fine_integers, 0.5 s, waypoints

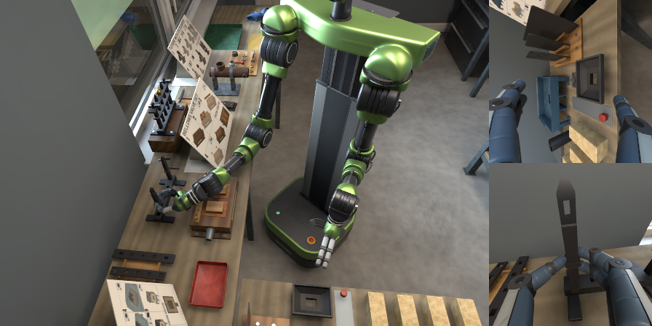R 765 -248 146, 56 -78 -27, -81 -59 1, 12, tips 0 -14 144, 12 16 145, -12 16 146. L 470 359 93, 78 28 -56, -50 -27 -83, 126, tips 0 75 145, 12 -74 147, -12 -74 147. Base. Camera 942 551 1214, -40 -50 -77, -73 68 -6
76488,-24753,14644,19121,-9602,14381,1250,0,-1397,14357,1151,1552,14548,-1152,1573,14580,46952,35883,9342,-19039,12252,-7345,12610,0,7518,14543,1151,-7405,14655,-1151,-7404,14655,0,0,0

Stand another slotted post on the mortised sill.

78093,-26650,13644,19052,-9674,14327,0,0,1134,13038,1152,-1117,13168,-1151,-1098,13203,46949,35890,9340,-19038,12251,-7344,12610,0,7519,14542,1152,-7410,14652,-1151,-7410,14652,2,-8,3
